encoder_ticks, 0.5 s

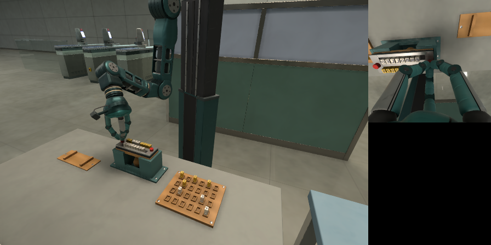R joints -11 1 121 40 -105 122, 362 123 132, 0 0 -100, -7 -100 0, 1, tips 0 -8 153, 9 5 153, -8 5 154. Torso joints 813. Base. Camera 526 756 486, -53 -73 -43, -81 58 2
1925,2058,3420,2503,853,3431,1,0,-8,153,9,5,153,-8,5,154,813,0,0,2048

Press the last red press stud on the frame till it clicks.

1925,2055,3411,2501,862,3424,0,0,-1,151,2,1,150,-1,0,150,813,0,0,2048
